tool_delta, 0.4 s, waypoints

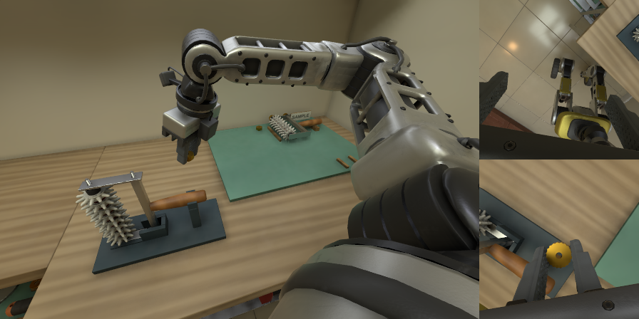R -116 244 349, -30 94 15, 46 0 89, 26. L -396 -30 -27, 0 100 0, 70 0 72, 110. Base. Head -46 37. Camera 1271, 0 60 80, 100 0 0

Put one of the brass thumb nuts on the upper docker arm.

R560378454501501498492 L500500500 B500500500
